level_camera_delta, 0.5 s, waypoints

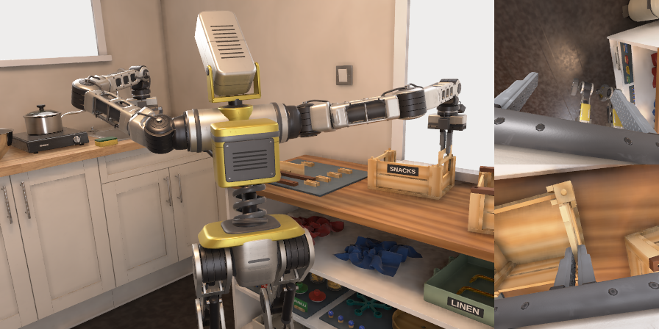R 658 356 1448, 0 100 -1, 77 0 -64, 6. L -400 258 1626, 0 100 0, 98 0 21, 110. Base. Camera 509, -1 25 97, 100 6 0

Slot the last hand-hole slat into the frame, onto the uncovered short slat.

R500544500500500500494 L500500500 B500500500
